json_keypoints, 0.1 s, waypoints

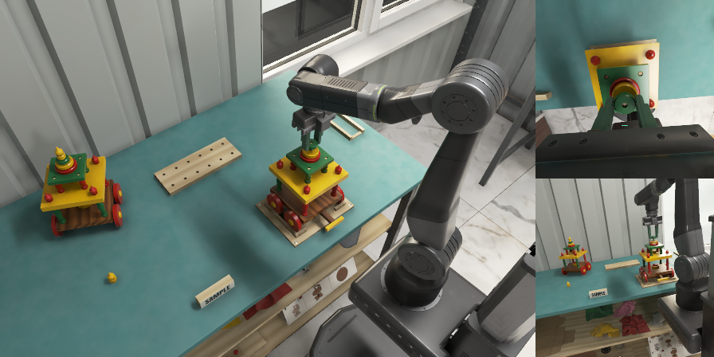R 459 13 291, 0 0 -100, -6 -100 0, 32. Base. Camera -104 663 1131, 49 -43 -76, -66 -75 0
{"arm": {"points": [458.7, 12.8, 411.4, 460.4, 39.1, 291.4, 457.0, -13.1, 291.3]}, "base": [0.0, 0.0, 0.000]}

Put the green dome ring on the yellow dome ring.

{"arm": {"points": [458.3, 13.4, 401.4, 460.2, 36.1, 281.3, 457.3, -10.2, 281.4]}, "base": [0.2, 0.0, 0.000]}
